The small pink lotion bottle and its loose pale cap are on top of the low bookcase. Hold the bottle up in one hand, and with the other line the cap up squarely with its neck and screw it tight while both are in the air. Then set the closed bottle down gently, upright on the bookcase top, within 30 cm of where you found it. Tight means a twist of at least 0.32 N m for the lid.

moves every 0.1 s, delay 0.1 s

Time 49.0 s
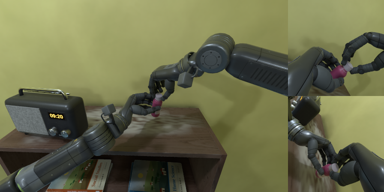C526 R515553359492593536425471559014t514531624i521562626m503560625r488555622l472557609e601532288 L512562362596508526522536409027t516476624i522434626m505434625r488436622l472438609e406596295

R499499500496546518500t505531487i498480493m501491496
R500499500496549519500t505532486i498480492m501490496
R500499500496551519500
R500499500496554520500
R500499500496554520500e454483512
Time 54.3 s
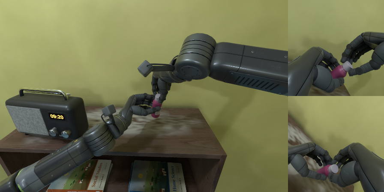C526 R514553360494595529473470591019t515526625i521561626m504559626r488559622l472563609e594525288 L512562363596508526522536409027t516476624i521434626m504434625r488437622l472438609e407597295

Ri500499499r500494500l501494500
Rt501516496i499494498m501497498l501495500
Rt503529490i499488495m501495496r500499499
Rt504537485i499483493m501491495 Lt500467487m500507497
R500499499500508502500t504533486i499482492m501490494
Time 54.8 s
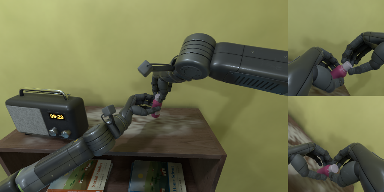C526 R514553360494595529472470591015t515529624i521560626m504557626r488552621l473555609e594525288 L512562363596508526522536409027t516476624i521434626m504434625r488437622l472438609e407597295

R500499499499521506500i498480492m501488495r500499500l500499500e485489501
R500499499498536510500t504532487m501488494
R500498499497548514500
R500498499496555517500e452483509
R500499499496558518500t512532487i500481492m500486493
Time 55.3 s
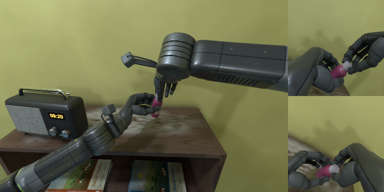C526 R514553360494595529522473594014t508530623i520559625m505559627r488552621l473554609e586520289 L512562362596508526521536409027t516475624i521434626m504434625r488436622l472438609e406596295

R501499499497554516500
R501499498497547514500t518532487i499485494m500483492
R502499498498534510500t521532487e467500505
R502499497499519505500t524531487
hold
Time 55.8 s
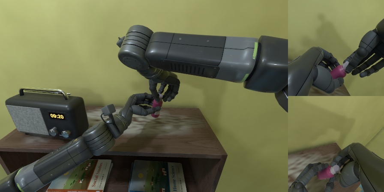C526 R515553360494595530583488554010t502532622i522555624m502560626r488552621l473554609e566517293 L512562362596508525521536409027t515475624i521434626m504433625r488436622l472438609e407596295

Rt526532487 Lt500468489i499521492m500509497
Rt527532487i498487494
Rt517525492i498490495m502487494
Rt508508499i499496499m501496499
Rt500499500i499500500m500501500r500501500l500501500
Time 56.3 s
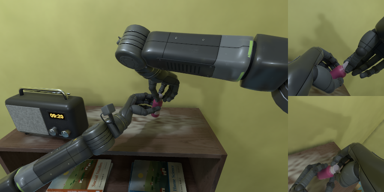C526 R515553360495595530585488552010t502533622i523555624m502560627r488552621l473554609e564517293 L512562362596509525520536409027t515476624i520434626m504433625r488435622l472438609e406596295

Rt501498500i500501500m500501500r500502500l500502500
Rt502498500i500503500m500501499r500503500l500503500
Rt502498500i500504500m500501499r500503500l500503500 Lt503466488i500519493m500508497
Rt504496500i500507500m500506499r500507500l500507500
Rt509491501i500514500m501510499r500515500l500515500
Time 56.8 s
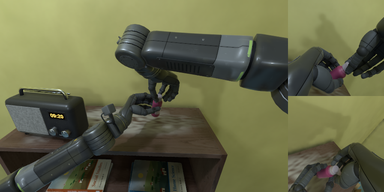C526 R515553360495595530585488551018t502527622i523558624m502563626r488555621l473557609e564517293 L512562362596508526522536409027t513476624i520435625m504434625r488436622l472438609e407596295

Rt512491502i499514501m502509500l500512500
Rt509496502i499509501m502505500r500511500l501509500
Rt505500501r500506500l500506500
Ri499500500
hold
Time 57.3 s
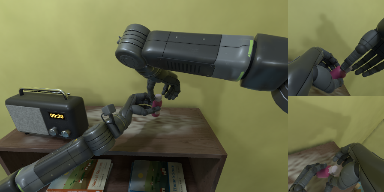C526 R515553360495595530585489551037t514520624i522573625m504572626r487572621l473573610e564517293 L512562362596508526522536409027t514476624i521435625m503434625r488436622l472438609e407596295

Rt501501500
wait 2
R501495497 Lt503471491i500516495m501506498
R501490496 Lt503474493i500515496m501505498r500505498
R502484493500500501500 Lt503476494i500513496r500504498
R503480492 L501499498t502478494i499513496m500504498
R505478489 L501502497497500499500t501479495r501503499
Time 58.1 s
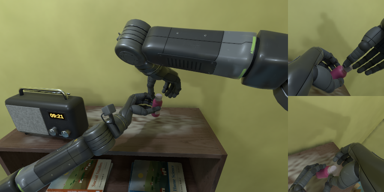C526 R515550359495595529585489552036t515521624i521572625m504572626r487573621l473575610e564516292 L512562362596508526522536409027t515477624i521435626m504434625r487436621l472438609e407596295

R507478486e506484487 L502505495493500499500t500480495i499512496r501502500
R516481476502500501500e519478480 L502509494489500498500t500481495
R525485467505500502500e534474472 L502512494487500498500m500503499
R534490459507499503500e547478467 L503515494486500498500i500511497
R538493456509499505500e553486466 L504515495485500498500
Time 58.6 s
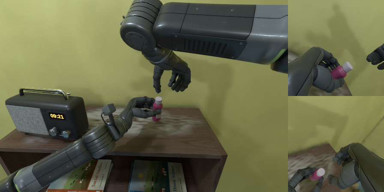C526 R520541351493594532585489551036t515521624i521572625m504572626r487573621l473575610e571508285 L512566361596509525523524406028t515477625i521435626m504434625r488436622l472438609e406596294

R540495456509499505500e555495468 L503514495486501498500t501482496r500503499
R537494458509499505500e551500470 L501512497487500498500
R531495465507499504500e542503474 L500511498491500499500
R522497473505500503500 L501509497494500499500
R512498485 L500506498
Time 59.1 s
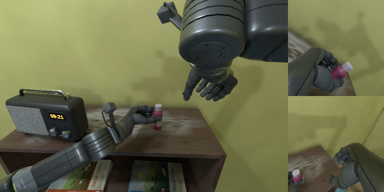C526 R536539332485588546585488551036t515521624i521572625m504572626r487573621l473575610e594505270 L513573360597511523523503403028t515477625i521434626m504434625r488436622l472438609e405596295

R504498493501500500500
hold
hold
hold
L500500499
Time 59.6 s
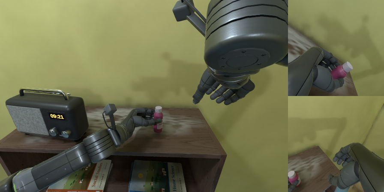C526 R539538329484587548585487551036t515521624i521572625m504572626r487573621l473575610e599506267 L513574359597511523523500403028t515477625i521434626m504434625r488436622l472438609e405596294

L500502498501500501500
L500504498502500501500
L500505498
L500504499
L501503499
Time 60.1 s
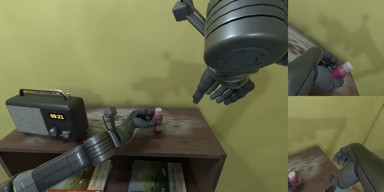C526 R539538329485587547585487551036t515521624i521572625m504572626r487573621l473575610e599506268 L513576359597512523523502403028t515477625i521434626m504434625r488436622l472438609e405597294

L501502499
hold
L500501499
L500501499
L500502499
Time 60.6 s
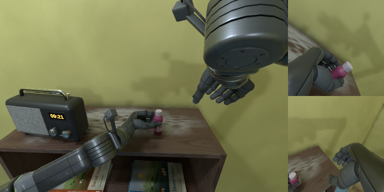C526 R539538329485587547585487551036t515521624i521572625m504572626r487573621l473575610e599506268 L513578359597512523523502403028t515477625i521434626m504434625r488436622l472438609e405599293

L500499499
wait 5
Lt501483496i499510497m500503499r500502499
Lt500492499i499504499m500501500r500501500
Lt500501500i501500500m500499500r500499500
Lt500501500i501499500l500499500
Lt500501500i500498500m500498500r500498500l500498500
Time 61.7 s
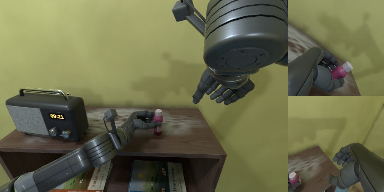C526 R539538329485587547585487551036t515521624i521572625m504572626r487573621l473575610e599506268 L513578359597512523523502403030t516479625i522433626m504433625r488435622l472438609e405599293

Lt500502500i500498500m500497500r500497500l500497500
Lt500504500i500496500m500496500r500496500l500495500
Lt500507499i500490499m500491500r500488500l500487501
Lt500511499i499485499m500486500r500484500l500480500
Li499487500m500487500r500486500l500484500
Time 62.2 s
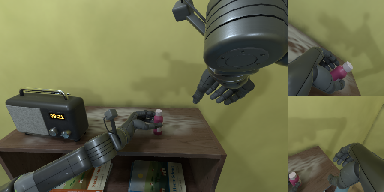C526 R539538329485587547585487551036t515521624i521572625m504572626r487573621l473575610e599506268 L513578359597512523523502403044t516484624i522425625m504425625r488426622l472427610e405599293

Lr500491500l501492500
Ll501497500
Ll500497500
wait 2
L496498498
L491497496
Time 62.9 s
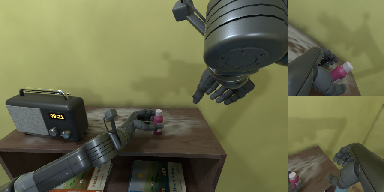C526 R539538329485587547585487551036t515521624i521572625m504572626r487573621l473575610e599506268 L513578359597512523523502403062t516492624i521415626m504415625r488414622l472412609e405599293

L483494494
L476492493
L468485491
L462478490
L463474490e466471483
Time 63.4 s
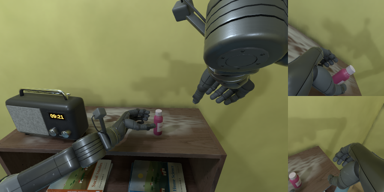C526 R539538329484587547585487551036t515521624i521572625m504572626r487573621l473575610e599506268 L505575357597512523523502403062t516492624i521415626m504415625r488414622l472412609e398596289

L469475492
L482484494
L492491497
hold
hold
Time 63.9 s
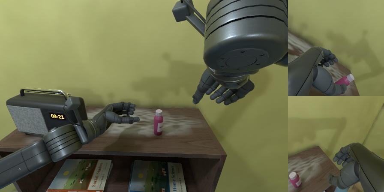C526 R539539329485587547585487551036t515521624i521572625m504572626r487573621l473575610e599506268 L492567354597512523523502403062t516492624i521415626m504415625r488414622l472412609e387586284

hold
hold
hold
hold
hold
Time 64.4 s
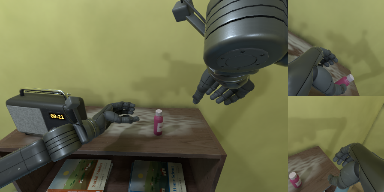C526 R539539329485587547585487551036t515521624i521572625m504572626r487573621l473575610e599506268 L492566354597512523523502403062t516492624i521415626m504415625r488414622l472412609e387586283

hold
hold
hold
hold
hold
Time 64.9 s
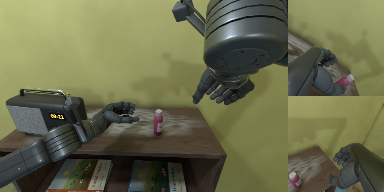C526 R539539329485587547585487551036t515521624i521572625m504572626r487573621l473575610e599506268 L492566354597512523523502403062t516492624i521415626m504415625r488414622l472412609e387586283

done
